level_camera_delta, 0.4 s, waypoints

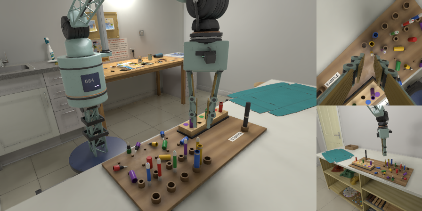R 127 286 546, -2 100 -7, -98 -1 19, 27. Base. Camera 440, -2 39 92, 100 5 0

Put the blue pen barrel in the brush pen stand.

R474530429498518500500 B500500500
